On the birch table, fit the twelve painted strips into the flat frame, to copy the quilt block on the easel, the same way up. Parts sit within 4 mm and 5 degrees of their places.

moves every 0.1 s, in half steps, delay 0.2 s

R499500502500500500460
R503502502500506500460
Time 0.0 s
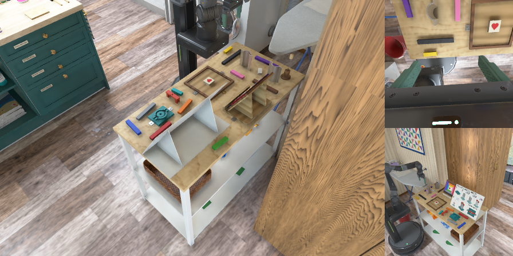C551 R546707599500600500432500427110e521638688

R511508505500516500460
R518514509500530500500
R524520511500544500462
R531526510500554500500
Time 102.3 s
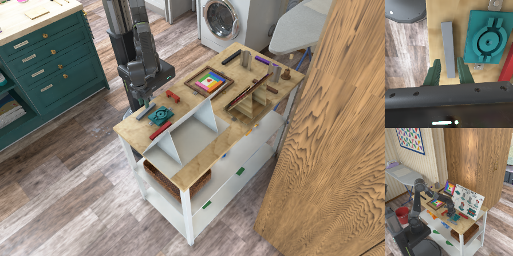C551 R429766504500600500581500441031e430644572

R502524501
R502532501
R503534502
R501528503
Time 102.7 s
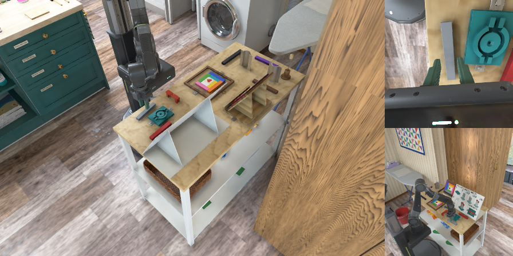C551 R429770504500600500581500441031e431646568

R501518503
R499508502
hold
hold
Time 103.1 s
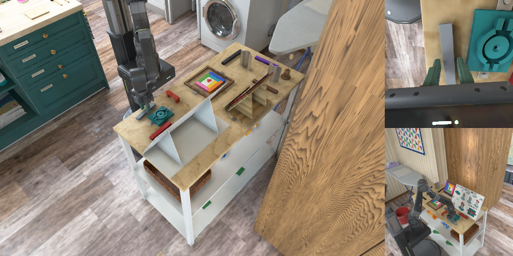C551 R429775504500600500581500441031e432647565

R502498501
hold
hold
R501500503
R502500504
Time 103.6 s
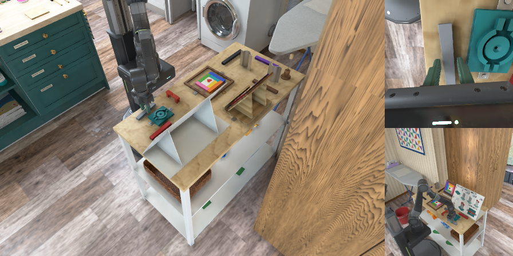C551 R429775504500600500581500441031e432647565

hold
hold
hold
R499498502500500500485
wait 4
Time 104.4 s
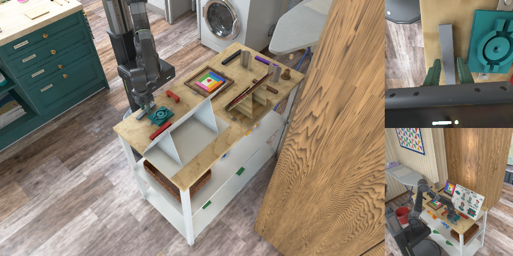C551 R429775504500600500581500441031e432647565

hold
R501492503
R501480503500500500494
R502466504
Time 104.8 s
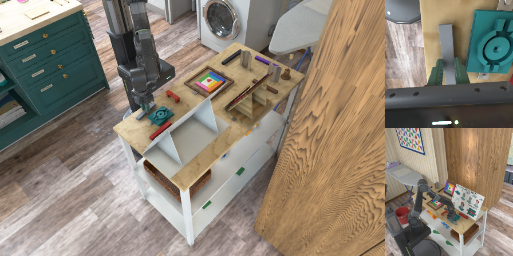C551 R429774504500600500581500441021e432647565

R504450505
R511438512
R526430523500502500500
R542434538
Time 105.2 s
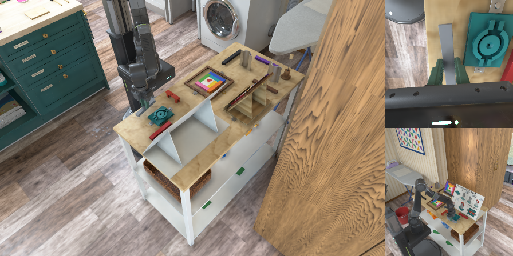C551 R430765505500600500581500441021e430644573

R559450552500504500500
R572470562
R576490567501504498500
R578502568501504498500
